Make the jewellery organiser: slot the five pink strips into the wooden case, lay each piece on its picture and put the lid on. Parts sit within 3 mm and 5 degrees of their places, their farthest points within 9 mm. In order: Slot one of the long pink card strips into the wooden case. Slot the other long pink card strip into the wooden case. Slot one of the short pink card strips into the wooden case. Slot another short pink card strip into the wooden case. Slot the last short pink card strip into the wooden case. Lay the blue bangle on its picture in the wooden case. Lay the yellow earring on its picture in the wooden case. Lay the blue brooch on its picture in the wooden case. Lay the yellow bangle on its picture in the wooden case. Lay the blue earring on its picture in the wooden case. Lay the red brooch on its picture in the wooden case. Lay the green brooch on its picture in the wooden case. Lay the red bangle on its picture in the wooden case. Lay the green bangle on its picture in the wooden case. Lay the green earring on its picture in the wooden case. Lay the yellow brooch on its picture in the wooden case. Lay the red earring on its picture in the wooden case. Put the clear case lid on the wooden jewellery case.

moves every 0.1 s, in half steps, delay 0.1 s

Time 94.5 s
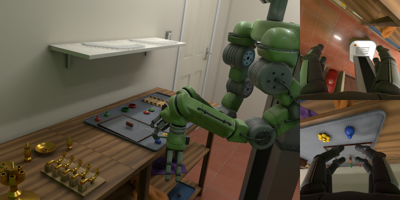C519 R527642562460584538431500428026t518479647i518521647m482521647r482479647e611623575 L537642477500600500505500600126t518574647i518426647m482426647r482574647e612599478

R502540500
R502534498t500504500i500497500m500497500r500503500
R502522498t500506500i500494500m500494500r500506500
R502512498498500500500
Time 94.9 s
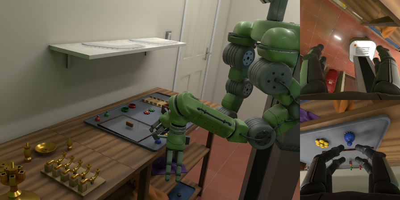C519 R527649562460584538431500428025t518479647i518520647m482521647r482480647e612625576 L537642477500600500505500600126t518574647i518426647m482426647r482574647e612599478

R502504500t500506500i500494500m500494500r500506500
R502502500t500505500i500495500m500494500r500505500
Rt500504498i500494498m500494498r500506498
Rt500507497i500489496m500489496r500511496
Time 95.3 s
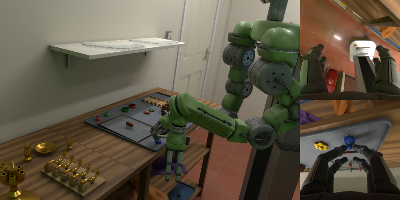C519 R527651562461584537431500428011t518487647i518514647m482514647r482486647e613625577 L537642477500600500505500600126t518574647i518426647m482426647r482574647e612599478

Rt500510496i500486494m500488494r500513494
hold
R502496500m500493497
R502476500
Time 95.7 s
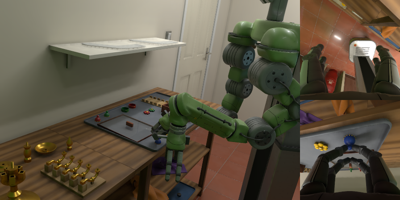C519 R527651562461584537431500428008t518488646i518512646m482506644r482494644e613625577 L537642477500600500505500600126t518574647i518426647m482426647r482574647e612599478

R498452500i500487494
R482432489
R459428479
R430450482500498500500
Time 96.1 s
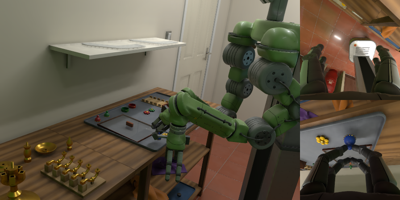C519 R526643561461584537431500427008t518488646i518512646m482506644r482494644e609624574 L537642477500600500505500600126t518574647i518426647m482426647r482574647e612599478

R413480502500494498500
R418498543500490498500
R434500582498486500500
R452500608498486500500
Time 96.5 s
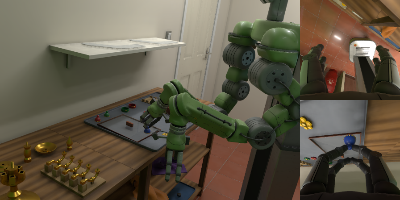C519 R510637562461585536434501425008t518488646i518512646m482506644r482494644e596621568 L537642477500600500505500600126t518574647i518426647m482426647r482574647e612599478

R461498615498486500500
R466498616500486500500
R468498616500486502500
R471500615500488500500
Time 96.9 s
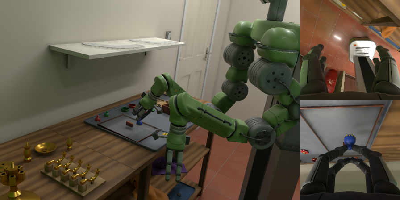C519 R500637584458586531441501419008t518488646i518512646m482506644r482494644e592621574 L537642477500600500505500600126t518574647i518426647m482426647r482574647e612599478

R474500617500490500500
R484500619500490500500
R500500620500488500500
R519498617500488500500
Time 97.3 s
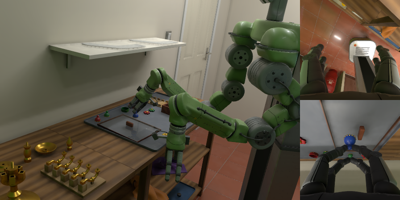C519 R494637608456586527448500415008t518488646i518512646m482506644r482494644e588621581 L537642477500600500505500600126t518574647i518426647m482426647r482574647e612599478

R536498613500490500500
R549498610500490500500
R556498605500490498500
R564498600500490498500
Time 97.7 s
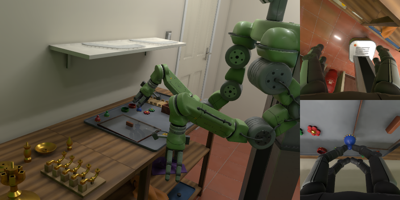C519 R500637631455586522455500411008t518488646i518512646m482506644r482494644e589620588 L537642477500600500505500600126t518574647i518426647m482426647r482574647e612599478

R571498595500490498500
R579500588500490498500
R586498581500490498500
R593498572500490498500
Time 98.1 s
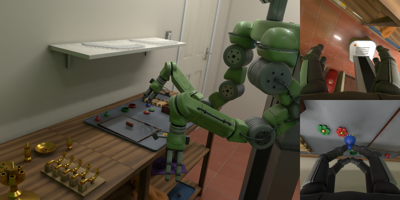C519 R514637651454587518462500407008t518488646i518512646m482506644r482494644e593620595 L537642477500600500505500600126t518574647i518426647m482426647r482574647e612599478

R599498565500490498500
R605498552500488498500
R611498539500488498500
R614498523500488498500
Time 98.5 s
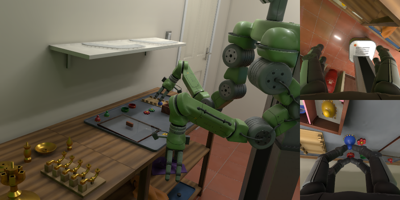C519 R534637665453587514470500405008t518488646i518512646m482506644r482494644e599619599 L537642477500600500505500600126t518574647i518426647m482426647r482574647e612599478

R618500512501488496500
R619498504499486496500
R619498502499486496500
R619498506499486496500
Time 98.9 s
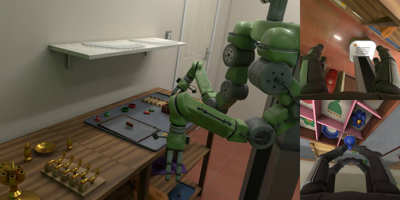C519 R558637668453588510479500402008t518488646i518512646m482506644r482494644e607619597 L537642477500600500505500600126t518574647i518426647m482426647r482574647e612599478

R616500511501488496500
R612500521501488496500
R603500525499488496500
R580498521498490498500
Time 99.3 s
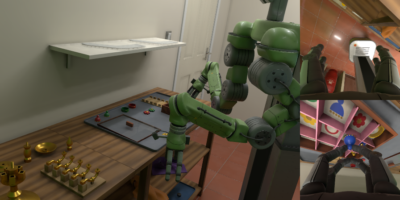C519 R581637671454588506488500401008t518488646i518512646m482506644r482494644e613616598 L537642477500600500505500600126t518574647i518426647m482426647r482574647e612599478

R554498515500494498500
R527500507
hold
R500498498500500498500
